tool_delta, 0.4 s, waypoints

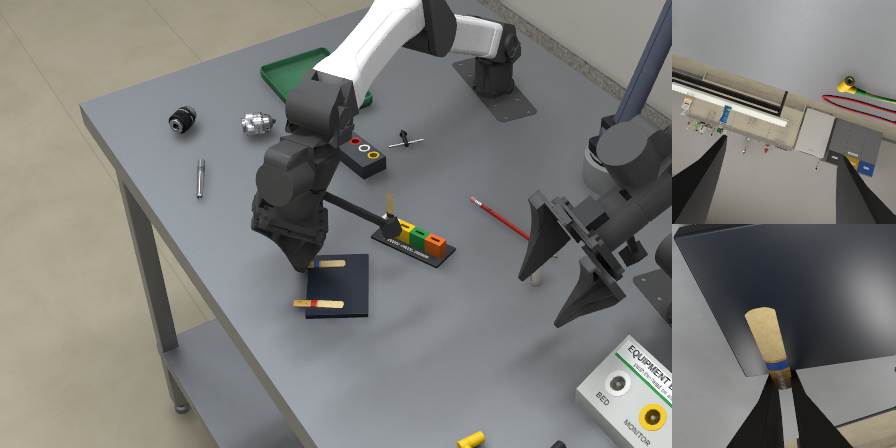R -116 1037 1163, -42 91 -1, 3 0 -100, 10. L 186 927 960, -80 52 -29, 42 14 -89, 75. Camera 1051, -4 64 77, 100 7 0

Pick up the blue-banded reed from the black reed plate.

R497498486499503503497 L500500500
